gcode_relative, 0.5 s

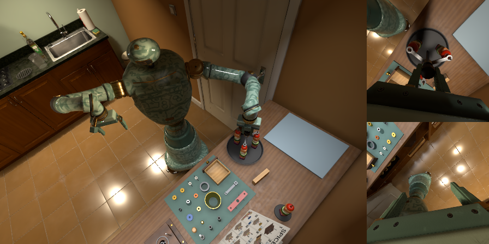R 365 -240 1280, 0 0 -100, 0 -100 0, 110. L 438 427 1070, 0 1 -100, 52 86 1, 30. Base. Camera 948 152 1980, -60 -5 -80, 16 97 -19

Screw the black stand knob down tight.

T2 G91 G1 X0.5 Y0.6 Z0.0 A0.2 B0.4 C-34.2 S25.5
